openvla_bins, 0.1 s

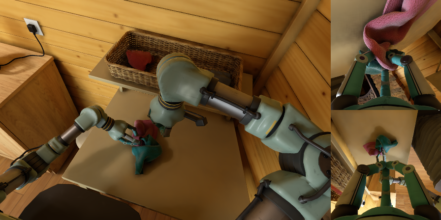R -8 48 583, -14 48 87, -79 47 -38, 0, tips 0 -8 146, 6 5 145, -7 4 146. L -130 142 913, 71 50 49, 27 -84 47, 6, tips 0 6 147, 11 -8 148, -10 -8 148. Base. Camera 874, 7 -61 -79

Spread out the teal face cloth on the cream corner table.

128 128 128 128 128 128 0 128 128 128 128 128 128 128 128 128 128 128 128 128 128 128 90 128 128 128 128 128 128 128 128 128 128 128 128
